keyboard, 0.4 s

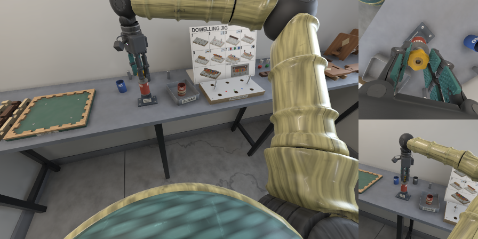R -168 286 546, 0 100 0, -68 0 73, 34. Camera 454, 0 74 68, 100 0 0

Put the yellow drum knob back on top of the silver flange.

> e46 x2
